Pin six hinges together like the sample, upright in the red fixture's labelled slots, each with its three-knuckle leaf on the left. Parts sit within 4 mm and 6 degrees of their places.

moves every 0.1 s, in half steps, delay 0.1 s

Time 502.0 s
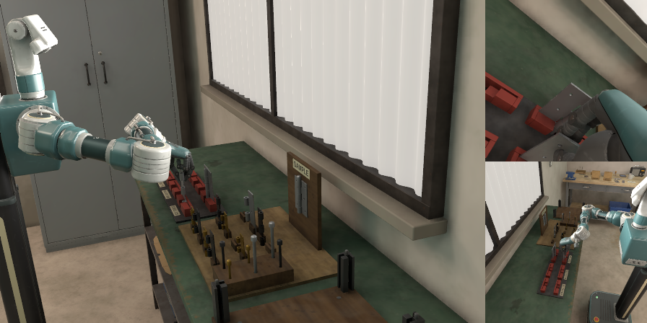C519 R441647655508600500596492527000t514538623i523551626m506553625r490542556l478542551e435602567

Rt500499500i500501500m500501500
Rt500499500i500501500m500502500
Rt500498500i500503500
Rt500498500m500503500
Rt500493500i500512501m500508500r500499502l500499502
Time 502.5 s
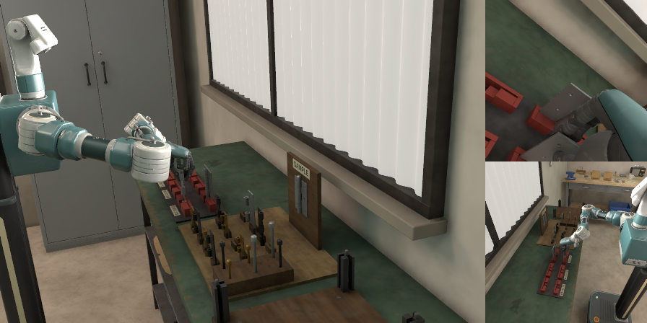C519 R441647655508600500596492527004t514536624i524554626m506555625r490542556l478542551e435602567

Rt501495500i500509500r500499504l500499503
Rt501497500r500497505l501498506
Rr500499506l500499504
Rr500500504
Rr500501503l500500502
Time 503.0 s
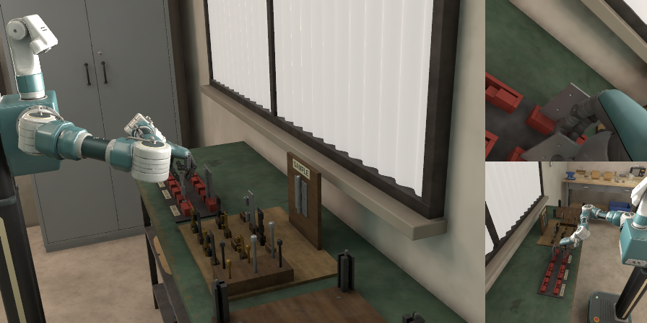C519 R441647655508600500596492527016t515531624i524563626m506563625r490540563l478540556e435602567

R497492500r500500502
R497470500r500500502
R499450501l500500502
R501442499r500500501
R512448487
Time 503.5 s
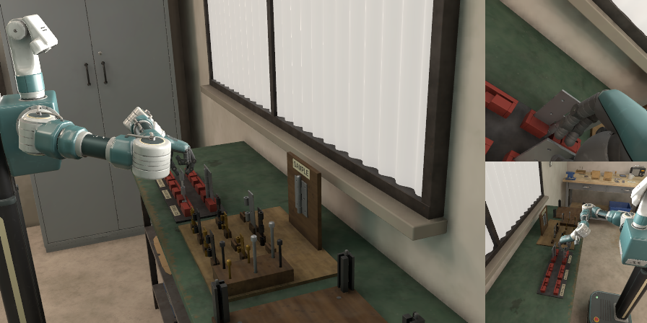C519 R441640654508600500596492527016t515531624i524563626m506563625r490541565l478540558e435600568

R536462465l501499501
R557474444499498501500e473476423
R571486430e463478411
R576492424500498503500
R579496421500496506500
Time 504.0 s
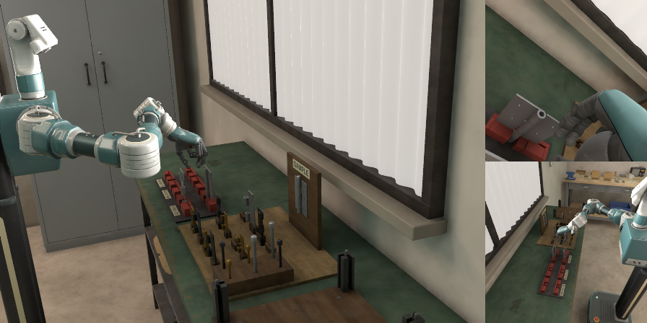C519 R454633642507600500596493528016t515531624i524563626m506563625r490540566l479539560e431593554

R581494422
R581496422500496503500
R581496422499496504500
R582494421499496504500e470488464
R581494422500496503500
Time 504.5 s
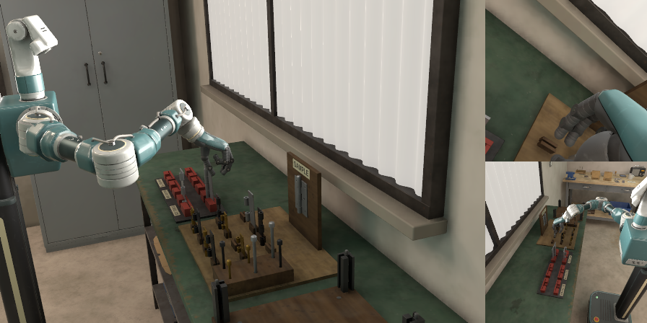C519 R478632619502600500595498532016t515531624i524563626m506563625r490540566l479539560e419591536

R581496422500498503500
R577498426500498503500
R568504435
R552514447
R530522468
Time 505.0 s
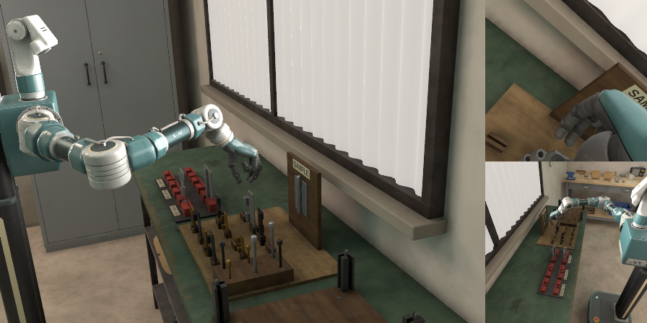C519 R496633602500600500594500533016t515531624i524563626m506563625r490540566l479539560e416591533

R512520487
R503512497
hold
hold
R496498502
R496504502
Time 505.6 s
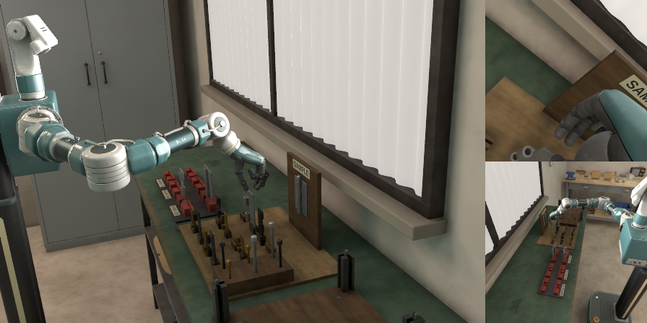C519 R498636600500600500594500533016t515531624i524563626m506563625r490540566l479539560e416592533

R496518502
R499530501
R499538501
R497538500
R496530502e500500500
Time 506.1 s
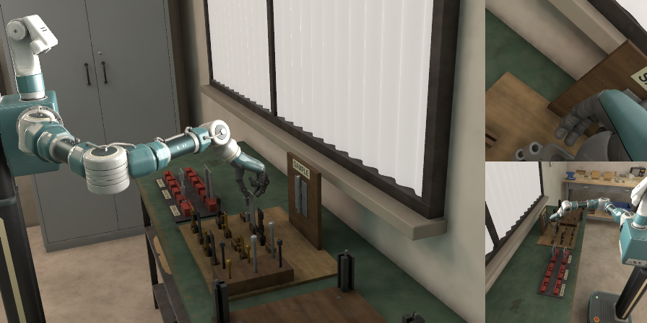C519 R498644599500600500594500533016t515531624i524563626m506563625r490540566l479539560e416595533

R496520502
hold
hold
Ri500497500m500498500
Rt500504501i500494500m500495500
R499498501i500493500m500495500
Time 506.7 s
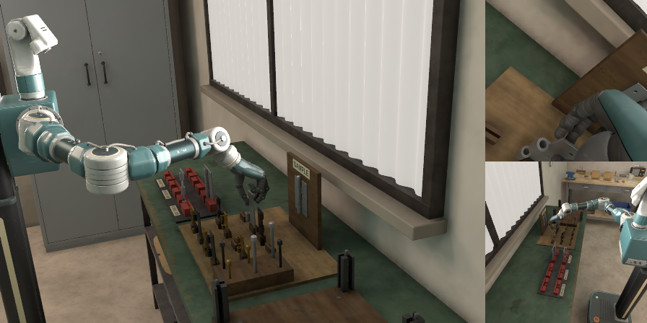C519 R498646600500600500594500533016t515531624i524563626m506562625r490540566l479539560e416594533

Rt500504500i500493499m500495500
Rt500506500i500493500m500495500
Rt500506500i500494500m500495500
Rt500505500m500494500
Rt500503499i499496498m500499499
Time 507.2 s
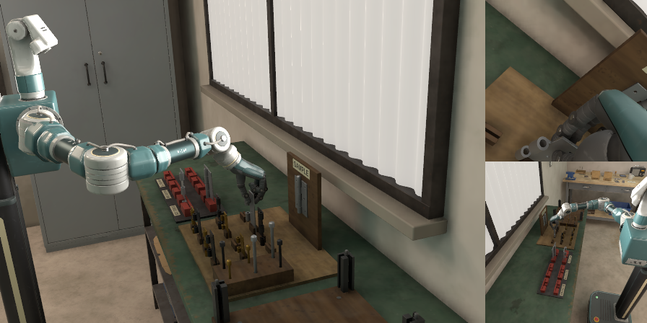C519 R498646600500600500594500533001t515537625i524553627m506554626r490540566l479539560e416594533

Rt501508497i498494498m500498498r500500499l500500499
Rt501514495i498492497m499496497r500500497l501500497
Rt502516494i498491497m499494497
Ri498490496r500500497
Rr500500497l501500497
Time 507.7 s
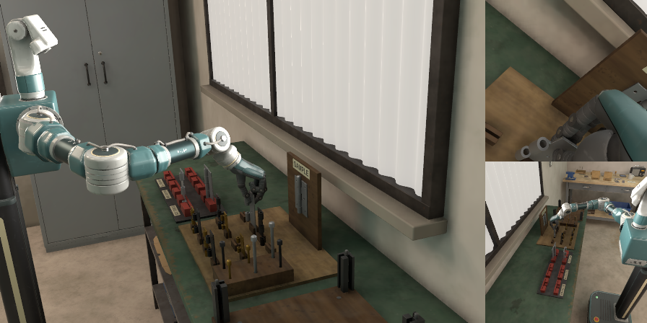C519 R498646600500600500594500533000t515539624i524552626m506553625r490540563l479539557e416594533

hold
Rr500500497
R497496500r500500497l500500498
R497482500
R496462502
R497452503r500501498l500501498
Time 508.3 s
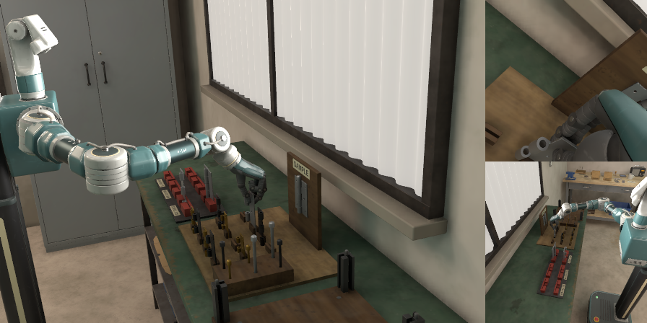C519 R498645599500600500594500533000t515539624i525552626m506552625r491540559l479539553e416593533

R497456503
R499474501
R499488501r499501499l500501499
hold
hold
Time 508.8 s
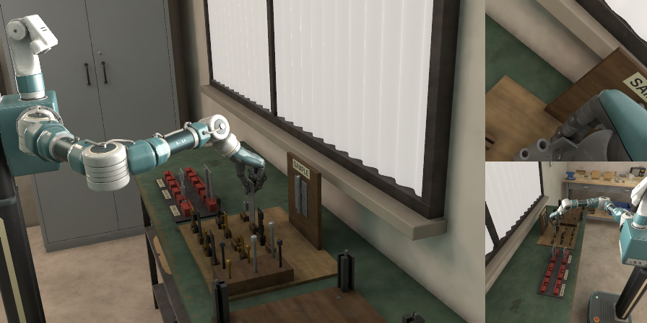C519 R498638600500600500594500533000t515539624i525551626m506553625r490541557l479540551e416592533

R488478508r500502499l500501500
R475456515
R456436530500502500500
R442430542
R438432546500502500500
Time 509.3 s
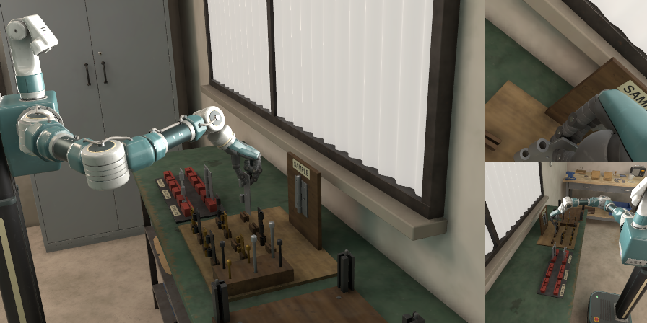C519 R494631602500600500595500533000t515539624i525551626m506553625r490543556l478542551e416590532

R442440542500502500500
R452456534500502500500
R459472530500502500500
R456484533499502499500
R445492542499504499500
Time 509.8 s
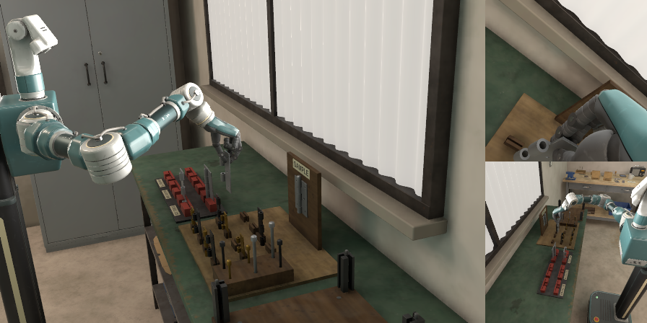C519 R480617613501600500595499530000t515539624i525551626m506553625r490543556l478542551e417587534

R434498548e510492515
R428502551500502500500e513494515
R428514551500504500500e516500518
R430532552e521506525
R428546554499502499500
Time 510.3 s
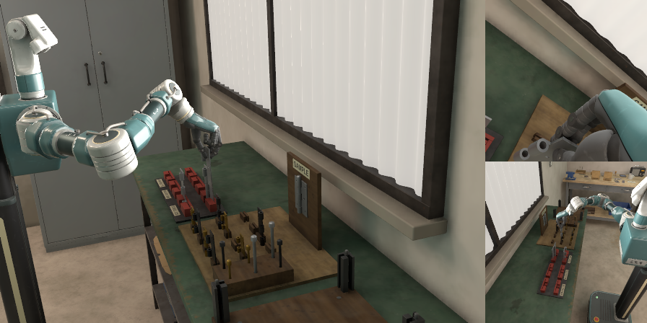C519 R463619625502600499596498527000t515539624i525551626m506553625r490543556l478542551e421586539

R427554552499502499500
R432554546500502500500
R445550539
R464540527
R479532516
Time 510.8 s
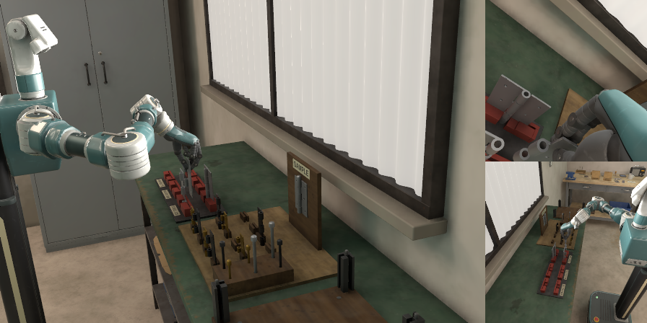C519 R449631635503600499597498526000t515539624i525551626m506553625r490543556l478542551e427591546

R492520506
R494512500t502516494i496490496m500495498
R497506500
hold
R497502503
